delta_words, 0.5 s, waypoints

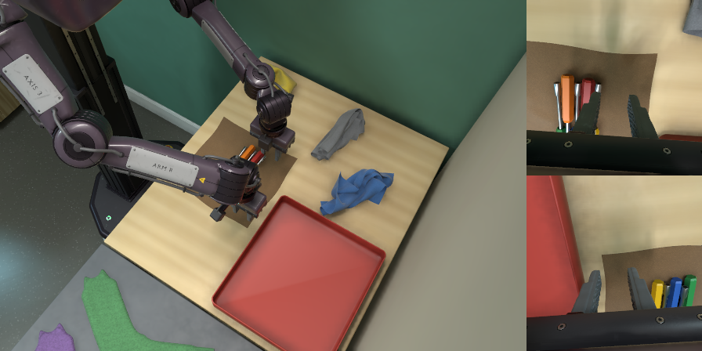R -28 1095 497, 1 100 2, -84 0 54, 32. L 45 1097 679, 1 100 1, 84 0 -54, 33. Base. Camera 1957, 2 88 48, 100 -2 0

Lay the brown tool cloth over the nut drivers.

R right 10 down 22 away 13 tipnear 1 tipleft 1 L right 47 down 22 away 6 tipaway 0 B500500500
